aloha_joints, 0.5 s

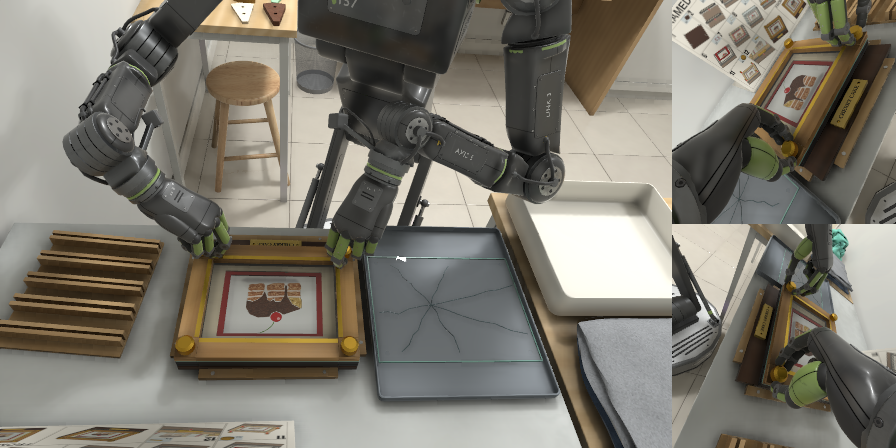R joints 44 29 -43 81 83 -86 -69, 466 -123 859, -1 0 -100, -22 98 0, 22, tips 15 27 124, 24 65 125, 6 64 125, -10 40 66, -21 39 59. L joints 11 24 -43 131 2 -92 43, 366 88 859, 0 -2 -100, -99 12 0, 22, tips 14 -30 125, 24 -64 126, 6 -69 125, -10 -40 66, -21 -39 59. Torso joints 458. Base. Camera 828 210 1452, -64 -20 -75, -39 92 9
[0.188, 0.424, -0.748, 2.280, 0.028, -1.600, 0.751, 0.22, 0.014, -0.030, 0.125, 0.024, -0.064, 0.126, 0.006, -0.069, 0.125, -0.010, -0.040, 0.066, -0.021, -0.039, 0.059, 0.760, 0.507, -0.752, 1.420, 1.440, -1.508, -1.205, 0.23, 0.015, 0.027, 0.124, 0.024, 0.065, 0.125, 0.006, 0.064, 0.125, -0.010, 0.040, 0.066, -0.021, 0.039, 0.059, 0.458, 0.000, 0.000, 0.000]

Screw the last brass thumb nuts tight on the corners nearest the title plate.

[0.421, 0.717, -0.778, 2.114, 0.934, -1.172, -0.163, 0.02, 0.017, -0.048, 0.119, 0.023, -0.055, 0.123, 0.005, -0.060, 0.123, -0.010, -0.040, 0.060, -0.020, -0.039, 0.055, 0.475, 0.578, -0.621, 1.857, 0.828, -1.236, -0.093, 0.04, 0.016, 0.037, 0.122, 0.023, 0.060, 0.124, 0.006, 0.057, 0.124, -0.010, 0.040, 0.063, -0.021, 0.039, 0.057, 0.458, 0.000, 0.000, 0.000]
